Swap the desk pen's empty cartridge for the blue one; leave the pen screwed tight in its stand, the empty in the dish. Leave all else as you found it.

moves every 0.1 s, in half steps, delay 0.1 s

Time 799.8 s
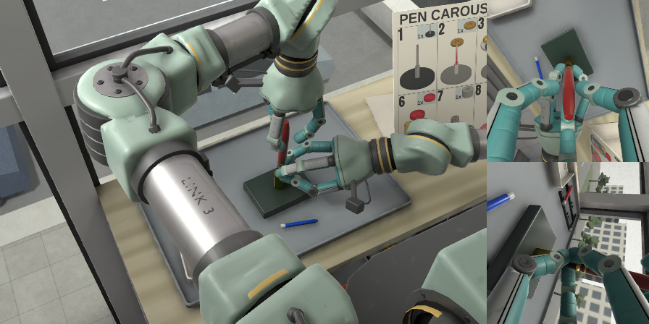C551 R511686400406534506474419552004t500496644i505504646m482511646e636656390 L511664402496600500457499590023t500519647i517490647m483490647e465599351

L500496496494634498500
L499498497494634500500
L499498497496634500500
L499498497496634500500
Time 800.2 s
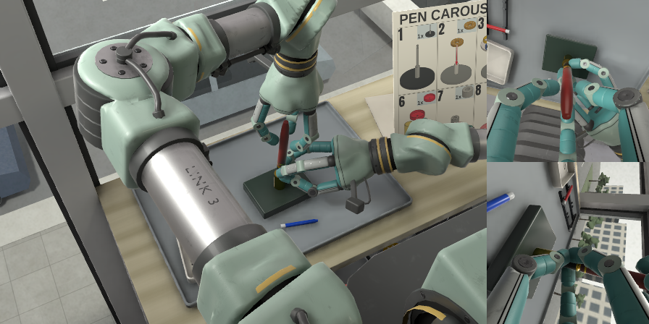C551 R511686400406534506474419552004t500496644i505504646m482511646e636656390 L511664402496600499542502591023t500519647i517490647m483490647e466593351

L500496496496636498500
L500496496494636498500e506486502
L500496496494636500500
L499498497496634500500
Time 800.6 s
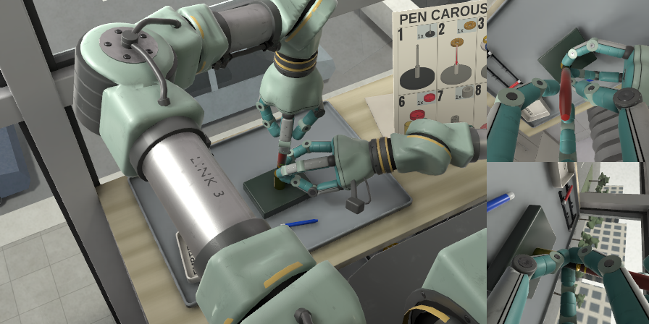C551 R511686400406534506474419552004t500496644i505504646m482511646e636656390 L511664402496600500597504526023t500519647i517490647m483490647e467588351

L499498497496634500500
L500498496496634498500
L500496496494636500500
L500498496494636500500
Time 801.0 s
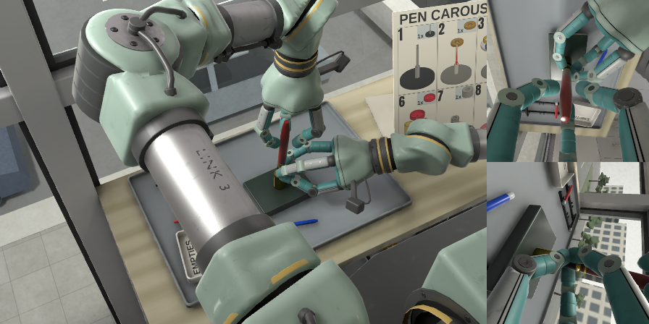C551 R511686400406534506474419552004t500496644i505504646m482511646e636656390 L511664402496600500582503442023t500519647i517490647m483490647e468584352

L499496497496636500500
L499498497496626498500
L499498497496586498500
L499498497498540499500
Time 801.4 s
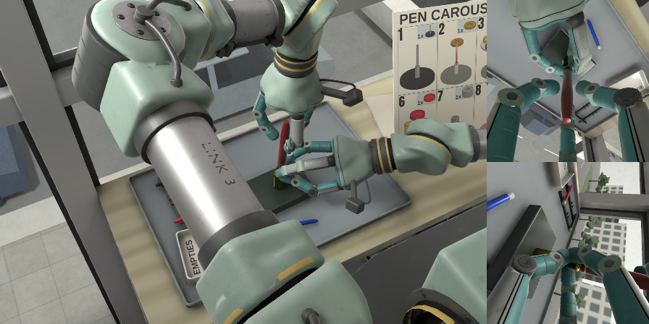C551 R511686400406534506474419552004t500496644i505504646m482511646e636656390 L511664402496600500511500401023t500519647i517490647m483490647e469581352

hold
hold
hold
L500496496500492500500t500495500i495502500m505503500
L500496496502478501500
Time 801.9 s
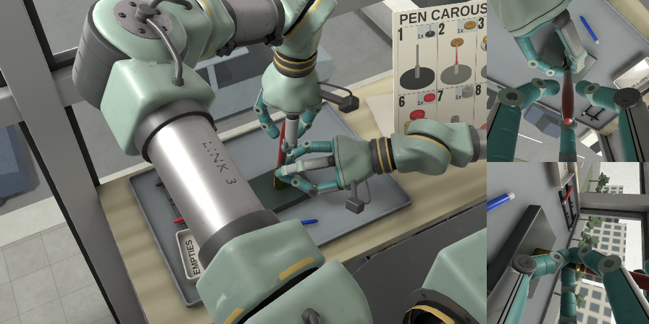C551 R511686400406534506474419552004t500496644i505504646m482511646e636656390 L511664402496600500502500400023t500519647i517490647m483490647e469581352

L500496496502438501500t500495500i495502500m505503500
L500498496504398500500t500495500i495503500m506503499e497520503
L499498497504374500500t500495500i495503500m502501499
L499498497506366500500t500499500i498501499m503502499
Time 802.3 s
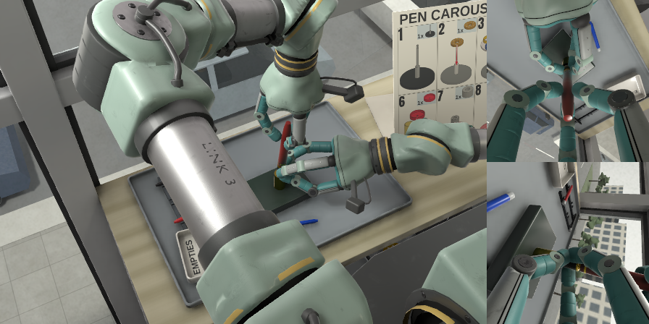C551 R511686400406534506474419552004t500496644i506504646m483511646e636656390 L511664402496600500536501407013t500514647i513493647m487492647e469582352

L499498497506366500500t500495497i492504495m508507495
L500498496506364500500t500490494i486507491m514510491
L500498496504364500500t500487493i483509489m517512489
L500496496504364500500t500488493m516511490e494530500
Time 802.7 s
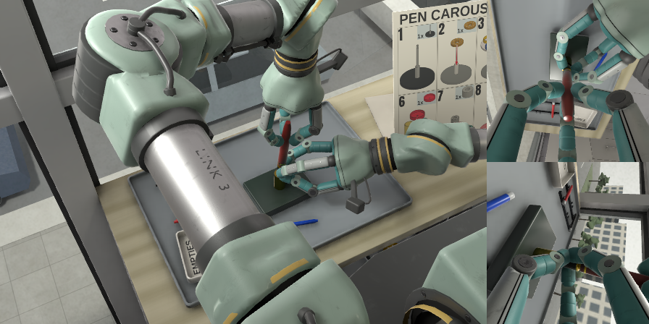C551 R511686400406534506474419552004t500496644i506504646m483511646e636656390 L511664402496600500595504468010t500513647i512494646m489493647e468585352

L499496497506366500500i484508490
L499496497506366500500m515511490
L499496497506366500500
L500496496504364500500
